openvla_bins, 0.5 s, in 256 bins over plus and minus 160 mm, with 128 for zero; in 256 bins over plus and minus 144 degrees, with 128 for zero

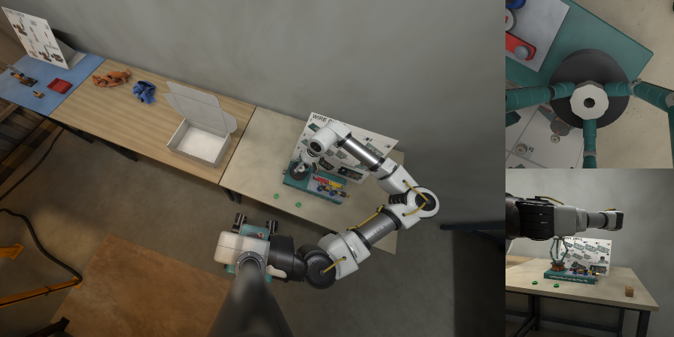R 259 0 905, 0 35 93, -93 -34 13, 36, tips 0 -24 199, 19 12 199, -22 13 199. Base. Camera 955, 0 -36 -93

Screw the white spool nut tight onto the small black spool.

128 128 127 128 128 128 31 128 127 128 130 128 128 128 128 128 128 128 128
